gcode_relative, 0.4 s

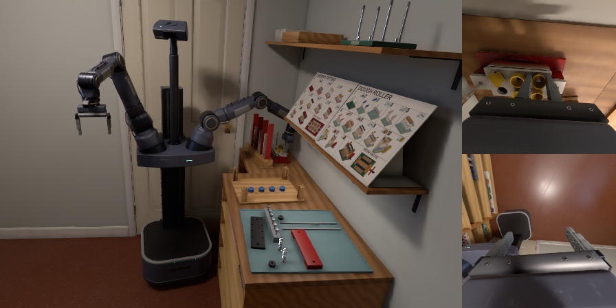R 363 -398 350, 0 0 -100, 0 -100 0, 110. L 34 765 77, -2 -13 -99, 98 -20 0, 29. Base. Camera 1715 -202 772, -88 30 -37, 29 95 7

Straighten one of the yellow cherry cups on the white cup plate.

T2 G91 G1 X0.0 Y0.4 Z10.0 A0.0 B0.0 C0.0 S25.9
